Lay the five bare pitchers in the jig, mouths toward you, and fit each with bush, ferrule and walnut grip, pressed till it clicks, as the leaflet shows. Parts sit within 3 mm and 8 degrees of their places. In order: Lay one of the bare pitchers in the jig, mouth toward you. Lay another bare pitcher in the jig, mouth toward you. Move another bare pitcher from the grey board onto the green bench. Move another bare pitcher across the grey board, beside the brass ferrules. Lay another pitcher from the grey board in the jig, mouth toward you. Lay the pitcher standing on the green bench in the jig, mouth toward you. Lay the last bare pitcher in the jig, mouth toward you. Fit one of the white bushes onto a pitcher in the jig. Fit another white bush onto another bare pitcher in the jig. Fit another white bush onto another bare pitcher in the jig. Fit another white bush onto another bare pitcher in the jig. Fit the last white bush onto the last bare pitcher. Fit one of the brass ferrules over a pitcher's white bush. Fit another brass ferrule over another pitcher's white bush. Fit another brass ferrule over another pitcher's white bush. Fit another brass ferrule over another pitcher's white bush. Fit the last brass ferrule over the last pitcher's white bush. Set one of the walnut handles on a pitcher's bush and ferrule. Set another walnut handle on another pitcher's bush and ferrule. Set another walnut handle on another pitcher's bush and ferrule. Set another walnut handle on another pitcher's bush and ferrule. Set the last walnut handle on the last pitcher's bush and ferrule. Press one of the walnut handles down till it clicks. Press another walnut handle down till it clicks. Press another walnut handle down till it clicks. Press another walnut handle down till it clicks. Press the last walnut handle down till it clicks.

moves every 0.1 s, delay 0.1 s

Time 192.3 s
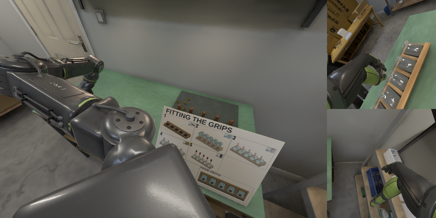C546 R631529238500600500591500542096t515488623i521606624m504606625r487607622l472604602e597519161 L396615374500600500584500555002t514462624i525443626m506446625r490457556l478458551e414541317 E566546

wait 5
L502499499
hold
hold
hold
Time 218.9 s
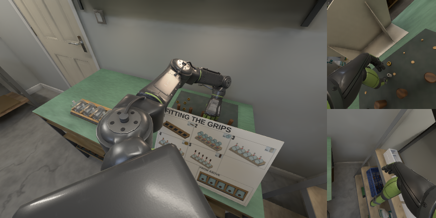C546 R631529237500600500591500542096t515488623i521606624m504606625r487607622l472604602e595518161 L561640361500600499544501590024t515472624i523434626m506433625r490460566l478461560e514562355 E566546

hold
L500500499
hold
hold
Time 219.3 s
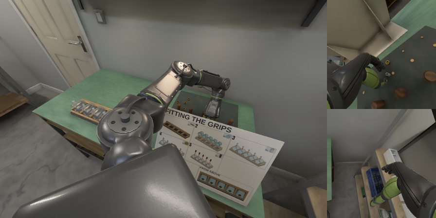C546 R631529237500600500591500542096t515488623i521606624m504606625r487607622l472604602e595518161 L561642361500600500544500590024t515472624i523434626m506433625r490460566l478461560e515563354 E566546

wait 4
L498499499
L497499499
hold
L499498499
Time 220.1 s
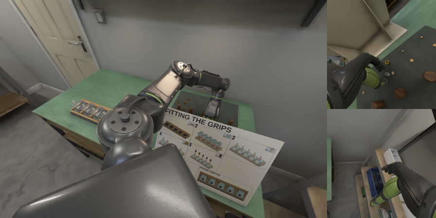C546 R631529237500600500591500542096t515488623i521606624m504606625r487607622l472604602e595518161 L561642361500600500544500590024t515472624i523434626m506433625r490460566l478461560e514563355 E566546

hold
L499499499
L499505499
L500511499
L500513499
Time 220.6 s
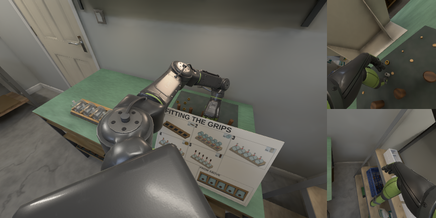C546 R631529238500600500591500542096t515488623i521606624m504606625r487607622l472604602e595518161 L561643361500600500544500590024t515472624i523434626m506433625r490460566l478461560e515565354 E566546

L500511499e508505495
L499509499
L499506499
L499504499
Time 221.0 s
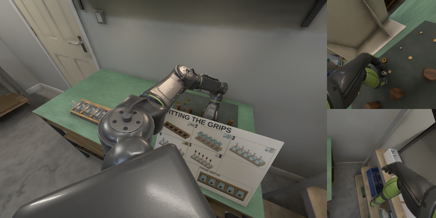C546 R631529238500600500591500542096t515488623i521606624m504606625r487607622l472604602e595518161 L561649361500600500544500590024t515472624i523434626m506433625r490460566l478461560e517567353 E566546

hold
hold
Lt500495500i500506500m500505500
hold
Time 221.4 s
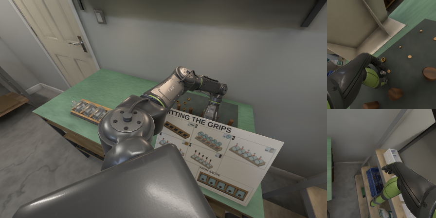C546 R631529237500600500591500542096t515488623i521606624m504606625r487607622l472604602e595518161 L561650361500600500544500590022t515471625i524435626m506434625r490460566l478461560e517567353 E566546

Lt500495500i500507499m500505500
Lt500495500i500507499m500505500
Lt500495500i500506500m500505500
Lt500495500i500505500m500505500
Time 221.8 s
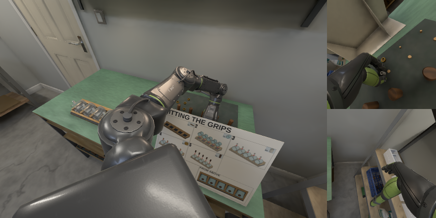C546 R631529237500600500591500542096t515488623i521606624m504606625r487607622l472604602e595518161 L561650361500600500544500590008t515465625i524444625m506441626r490460566l478461560e517567353 E566546

Lt500499500i500505500m500506500
Lt500496499i500502499m500502499
Lt501490496i499503498m500503497r500500498l501500498
Lt501484494i498504497m499505496r500500497
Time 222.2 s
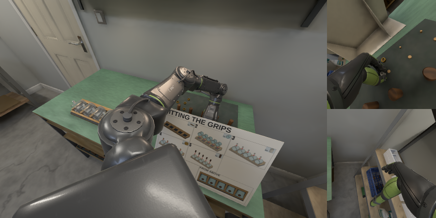C546 R631529237500600500591500542096t515488623i521606624m504606625r487607622l472604602e595518161 L561650361500600500544500590005t515464625i524446625m507443625r490460565l478461559e517567353 E566546

Li498505498r500500497l501500497
Li499506498m499507497r500500497
Lm500508497r500500497l501500498
Lr500500497l501500498
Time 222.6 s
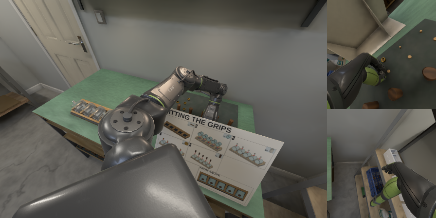C546 R631529237500600500591500542096t515488623i521606624m504606625r487607622l472604602e595518161 L561650361500600500544500590002t516461623i524447625m506442625r490460562l479461556e517567353 E566546

Lt501489496m500508496r500500497l500500498
L499497499t500490497m500507497l500500498
L499488499t500491497i499504499m500506497r500499497l500500498
L499476499t500492498i499503499l500499498
